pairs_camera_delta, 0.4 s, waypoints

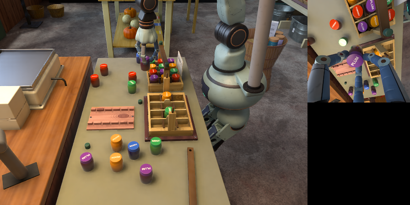R -32 -195 1063, -1 78 63, 70 46 -55, 34, tips 0 -36 147, 16 10 148, -18 10 148. Base. Camera 715, 1 -78 -63

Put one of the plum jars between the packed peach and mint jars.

position x=+61 y=+53 z=-56 rotation rx=-0.1 ry=-19.3 rz=-15.9 grip=-15 thumb thumb_x=+0 thumb_y=+5 thumb_z=-1 index index_x=-10 index_y=-3 index_z=-4 middle middle_x=+10 middle_y=-4 middle_z=-4
